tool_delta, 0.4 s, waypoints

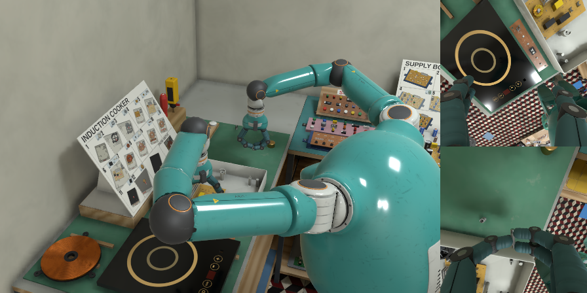R 127 876 1311, 0 100 -1, 100 0 -4, 1, tips 0 -10 129, 12 8 131, -12 8 130. L -58 778 887, 1 100 0, 85 -1 53, 126, tips 0 75 145, 12 -74 147, -12 -74 147. Base. Camera 976, 0 55 83, 100 -1 0

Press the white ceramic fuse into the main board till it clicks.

R379402493500500523499t500502499i500498499m500499499 L500500500500500500500 B500500500
